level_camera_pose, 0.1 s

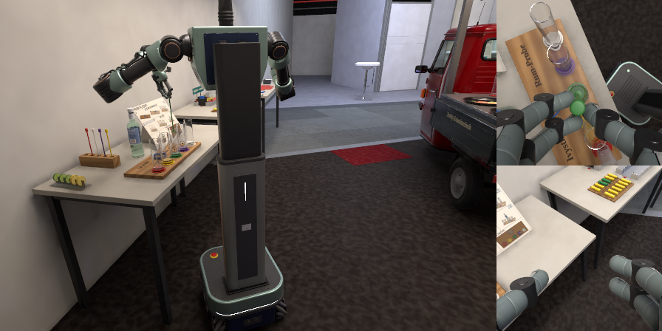R 0 132 1985, -39 64 66, 86 0 51, 57, tips 0 -38 145, 12 37 146, -12 36 146. L -440 251 1639, 20 94 26, 78 0 -62, 3, tips 0 12 145, 12 -13 147, -12 -4 145. Base. Camera 1430, -1 38 93, 100 2 0
R500533746461564566586500551057t500500500i500500500m500500500 L390563660520594526578500438003t500500500i500500500m500500500 B500500500

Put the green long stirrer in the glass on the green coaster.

R500533746461564566586500551058 L390571659520594526578500438000t500496499i500505498
